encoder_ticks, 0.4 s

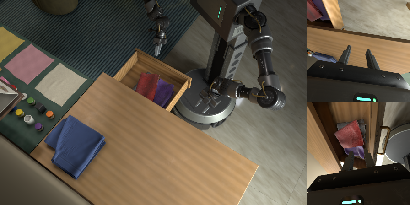R joints 56 46 -119 124 -2 -53 -6, 365 -175 866, 42 33 -85, -72 -45 -53, 30. L joints 74 66 -120 133 -28 -55 -40, 394 341 944, 49 -4 -87, -18 97 -15, 44. Torso joints 879. Base. Camera 987 853 2482, -22 -40 -89, -85 53 -3
2681,2574,700,3458,2028,1441,1976,30,2889,2796,680,3560,1731,1424,1594,44,879,0,0,2048

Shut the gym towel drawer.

2370,2556,771,3450,2627,1402,1429,30,2888,2796,681,3557,1734,1425,1591,44,880,0,0,2048
